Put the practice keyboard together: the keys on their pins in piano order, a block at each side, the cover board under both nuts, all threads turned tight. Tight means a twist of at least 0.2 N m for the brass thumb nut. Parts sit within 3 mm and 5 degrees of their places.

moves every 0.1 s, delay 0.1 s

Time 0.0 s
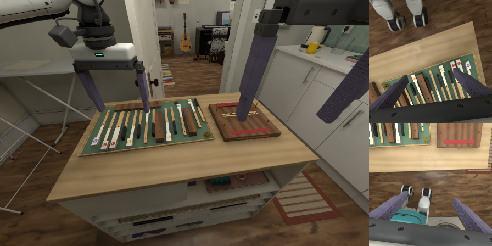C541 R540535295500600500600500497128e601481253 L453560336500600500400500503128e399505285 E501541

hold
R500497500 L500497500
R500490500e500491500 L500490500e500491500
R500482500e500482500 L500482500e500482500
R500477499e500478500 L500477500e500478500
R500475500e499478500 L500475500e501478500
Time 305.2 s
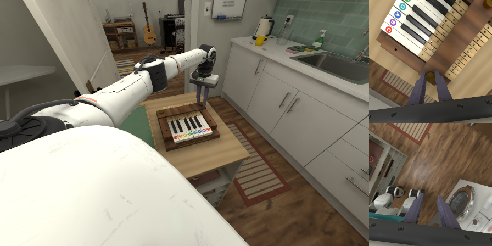C544 R591570215500600500566501425040e605535148 L523614404500600500411500545024e475544346 E548544

L500501500500499500510
L500501500500497500508
L500501500500493500500
L500501500500487500500
L500499500500476500500
L500499500500465500500
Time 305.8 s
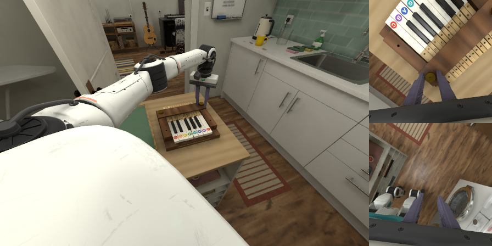C544 R591570215500600500566501425040e605535148 L523614404500600500405500530032e475544346 E548544

L500500500500456500500
L500500500500451500500
L500500500500449500500
L500500500500448500500
L500500500500448500500
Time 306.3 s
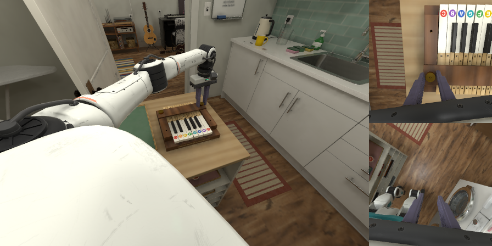C544 R591570215500600500566501425040e605535148 L523614404500600500416500446032e475545346 E548544

L500500500500448500500e500504500
L500500500500448500500
L500500500500448500500
L500499501500448500500
L500500500500448500500
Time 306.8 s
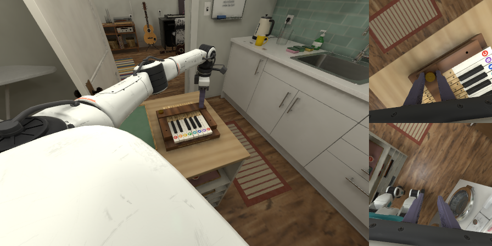C544 R591570215500600500566501425040e605535148 L523614404500600500500500400032e474546346 E548544

L501500500500449500500
L500500500500449500500
L500500500500448500500
L500500500500448500500
L500500500500448500500
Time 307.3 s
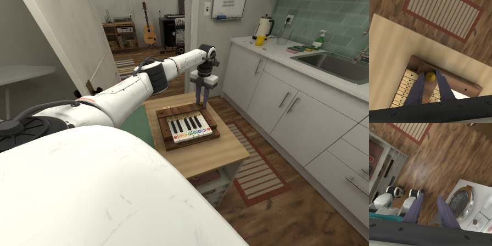C544 R591570215500600500566501425040e605535148 L523614404501600500589499454032e474546346 E548544

L500500500500448500500
L500500500500448500500
L500500500500448500500
L499500500499448500500
L500500500499449500500
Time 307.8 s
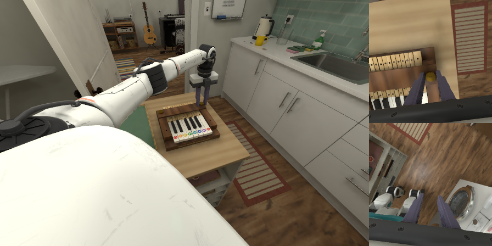C544 R591570215500600500566501425040e605535148 L523614404501600500587499550032e474547346 E548544

L501500500500449501500
L500500500500448501500
L500499500500448500500
L499500500500448500500
L500500500500448500500
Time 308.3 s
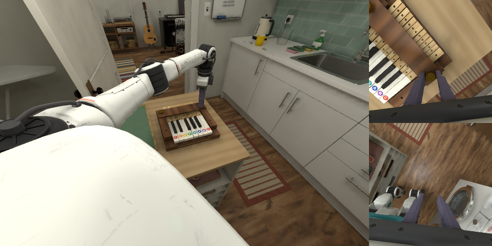C544 R591570215500600500566501425040e605535148 L523613404500600500506500600032e475547346 E548544

L500500500500452500500
L500500499500471500500
L500500500500490500500
hold
hold
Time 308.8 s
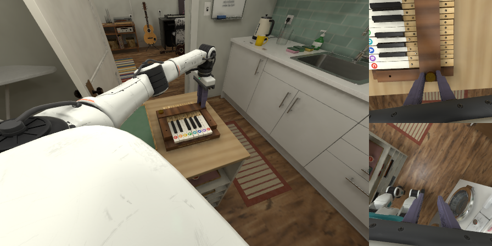C544 R591570215500600500566501425040e605535148 L523613404500600500460500592032e475547346 E548544

L500500500500502500468
L500500500500505500500
L500500500500515500500
L500500500500526500500
L500500500500538500500
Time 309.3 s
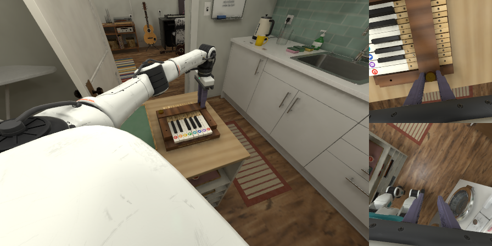C544 R591570215500600500566501425040e605535148 L523614404500600500476500597025e475547346 E548544

L500500500500548500500
L500500500500553500500
L500500500500554500500
L500500500500554500500
L500500500500553500500
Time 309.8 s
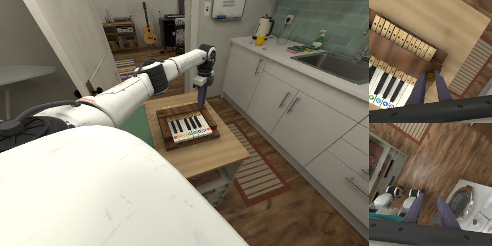C544 R591570215500600500566501425040e605535148 L523614404500600500564500577024e475546346 E548544

L500500499500553500500
L500500499500554500500
L500500499500554500500
L500500499500554500500
L500500499500553500500
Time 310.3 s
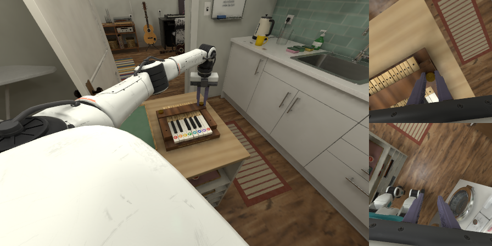C544 R591570215500600500566501425040e605535148 L523614404500600500597500475024e475545346 E548544

L500500499500553500500
L500500499500554500500
L499500499500550500500
L499500499500531500500
L499500500500511500500
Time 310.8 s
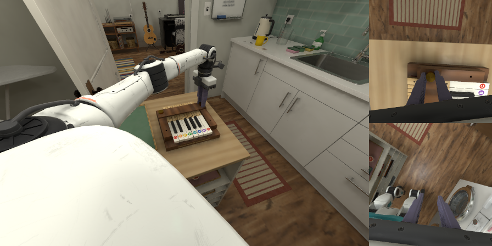C544 R591570215500600500566501425040e605535148 L523614404500600500543500410024e475545346 E548544

hold
hold
L499500499500508500500
L499500499500517500500
L499500500500523500500
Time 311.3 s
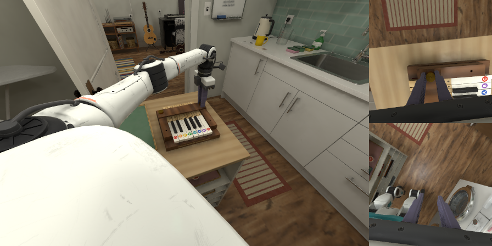C544 R591570215500600500566501425040e605535148 L523614404500600500530500404024e475545346 E548544

L499500500500526500500
L499500500500528500500
L499500500500528500500
L499500500500528500500
L499500500500527500500
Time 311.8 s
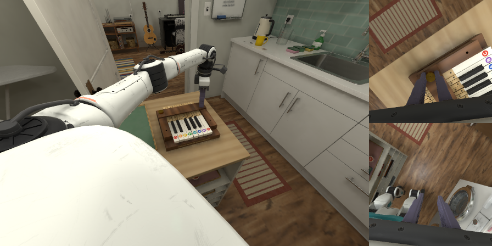C544 R591570215500600500566501425040e605535148 L523614404500600500485500401024e475545346 E548544

L499500500500521500500
L500500500500515500500
L500500500500512500500
L500500500500511500500
L500500499500511500500
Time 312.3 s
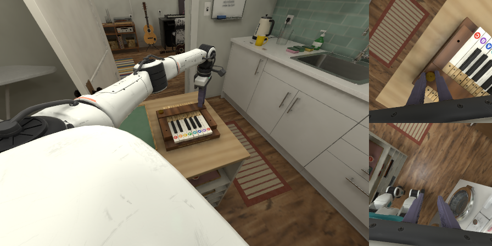C544 R591570215500600500566501425040e605535148 L523614404500600500457500410025e475545346 E548544

L500500499500511500500
L500500499500511500500
L501500499500510500500
L501500499500510500500
L500500499500511500500
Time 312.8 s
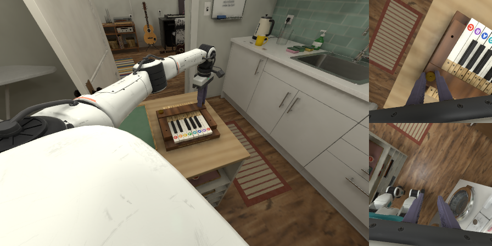C544 R591570215500600500566501425040e605535148 L523614404500600500442500419026e474545346 E548544

L500500499499510500500
L499500500499509500500
L500500500500506500500
hold
hold
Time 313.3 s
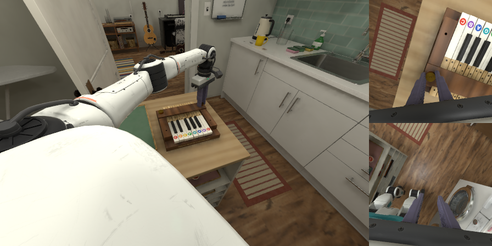C544 R591570215500600500566501425040e605535148 L523614404500600500431500428026e475544346 E548544

L500500500500501500510
L500500500500501500509
hold
hold
L499499500
L499494500
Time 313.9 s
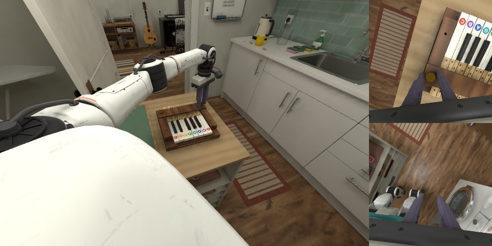C544 R591570215500600500566501425040e605535148 L523614404500600500430500429035e475544346 E548544

L499488500500499500500
L497480499500498500500
L493475497500496500500e486496503
L481483493500491500500e470502506
L468495490500485500500
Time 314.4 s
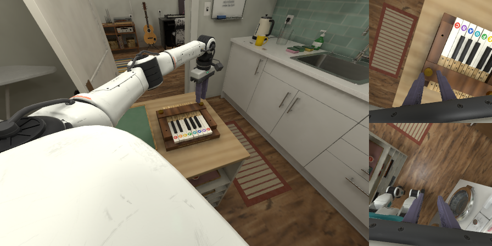C544 R591570215500600500566501425040e605535148 L520604403501600500434501425035e471542347 E548544

L463500488500483500500
L463500487499482500500
L464500486499482500500
L463501487499482500500
L463501488499482500500
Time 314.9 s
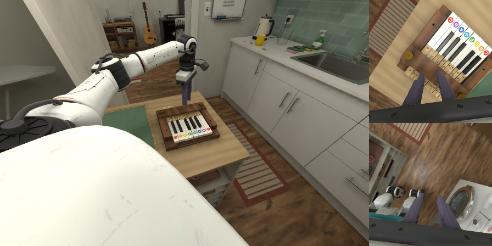C544 R591570215499600500566501425040e605535148 L500604396500600501462501408035e445545348 E548544

L464500487499483500500
L464500487499483500500
L463500487499482500500
L463500488499482500500
L465501489499484500500
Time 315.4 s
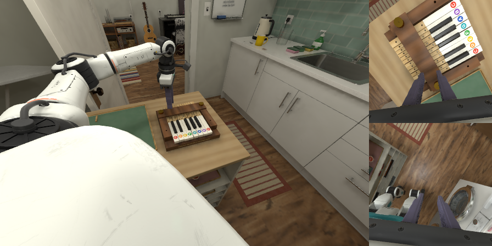C544 R591570215500600500566501425040e605535148 L480604390500600501495501400035e423542342 E548544

L473508490499487501500
L482515493499491501500
L492518497
L497517500500499500500
L500513500
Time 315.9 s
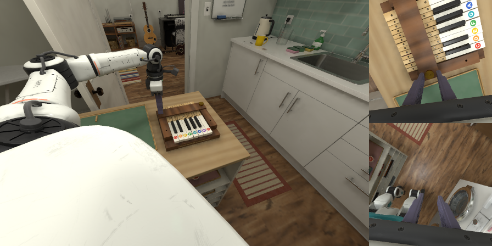C544 R591570215500600500566501425040e605535148 L469610386500600500513500401035e413539337 E548544

L500508500
L500504500
hold
hold
L500500502500500500465
L500500503
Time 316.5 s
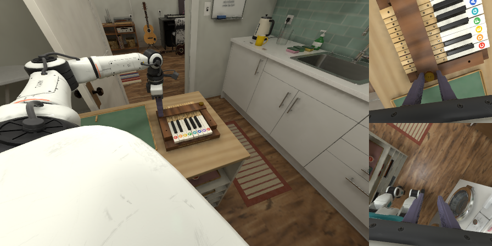C544 R591570215500600500566501425040e605535148 L469614386500600500513500401035e413540337 E548544

L500500502500501500500
L500500500500503500500
L500500500500509500500
L500500500500515500500
L500500500500522500500
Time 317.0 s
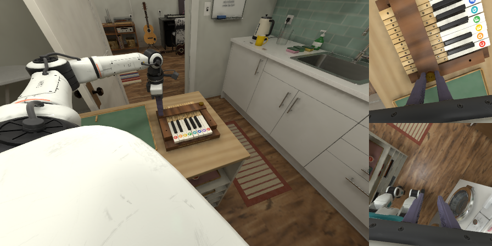C544 R591570215500600500566501425040e605535148 L469614387500600500508500400025e413540337 E548544

L500500500500527500500
L500500500500528500500
L500500500500528500500
L500500500500528500500
L500500500500527500500
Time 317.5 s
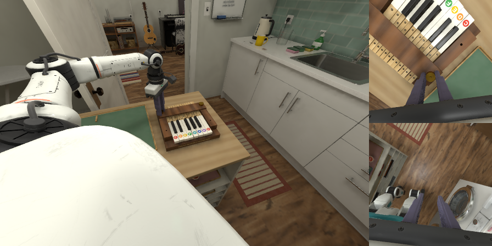C544 R591570215500600500566501425040e605535148 L469614387500600500457500410025e413540337 E548544

L500500500500527500500
L500500500500529500500
L500500500500530500500
L500500500500528500500
L500500500500517500500
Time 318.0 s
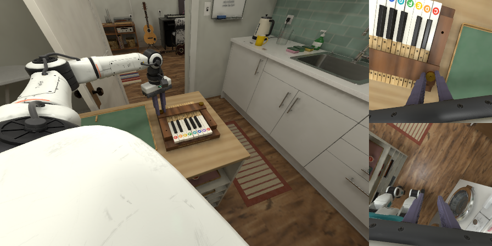C544 R591570215500600500566501425040e605535148 L469614387500600500418500442026e413540337 E548544

hold
L500500500500502500500
hold
hold
L500500500500501500519
hold
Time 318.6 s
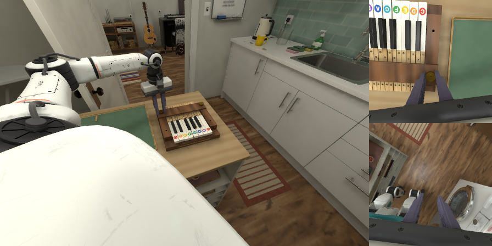C544 R591570215500600500566501425040e605535148 L469614387500600500413500451026e413540337 E548544

hold
hold
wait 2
L500499500
L500494499
L500487498
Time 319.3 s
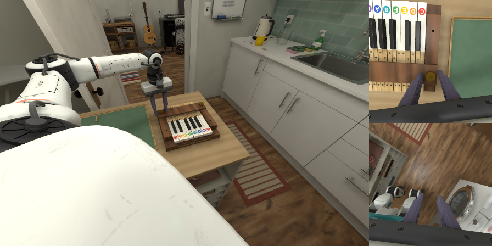C544 R591570215500600500566501425040e605535148 L469613387500600500413500451045e413540337 E548544

L499478492
L498471484
L497471472
L496475461
L495478456
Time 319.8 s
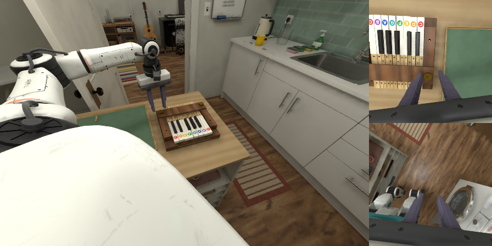C544 R591570215500600500566501425040e605535148 L468601379500600501413501451045e408537334 E548544

L495480454
L495481454e482494483
L496482456
L497485464
L497489472
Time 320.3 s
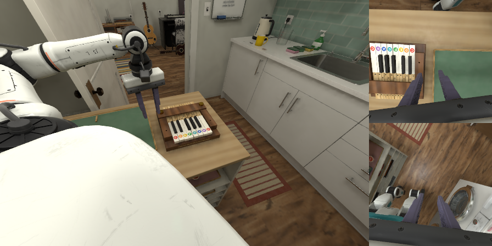C544 R591570215500600500566501425040e605535148 L465590355500600502413501451045e397531324 E548544

L498493481
L499496489
hold
L500499499
L500500500
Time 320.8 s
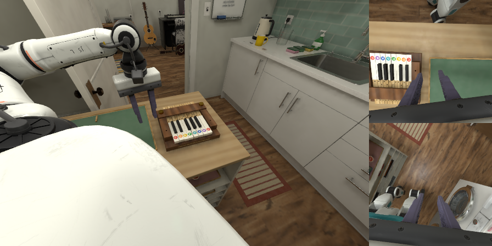C544 R591570215500600500566501425040e605535148 L464586346500600501413500451045e394530320 E548544

hold
hold
hold
hold
hold
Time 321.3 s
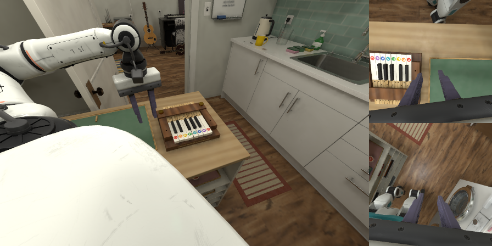C544 R591570215500600500566501425040e605535148 L464586346500600500413500451045e394530320 E548544

hold
hold
hold
hold
hold
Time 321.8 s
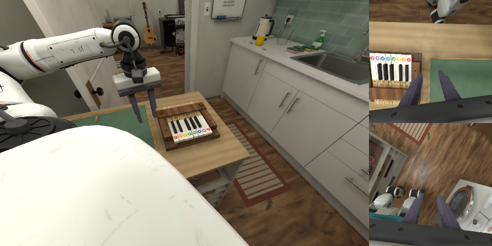C544 R591570215500600500566501425040e605535148 L464586346500600500413500451045e394530320 E548544

done
